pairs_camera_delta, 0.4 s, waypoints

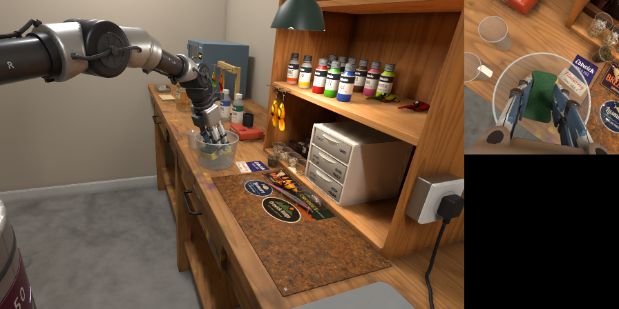R -52 -35 1000, 22 74 64, 68 35 -64, 45. Camera 432, 6 -92 -40

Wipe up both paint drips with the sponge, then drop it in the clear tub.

position x=-1 y=+21 z=+9 rotation rx=+0.1 ry=+0.0 rz=-0.1 grip=-2
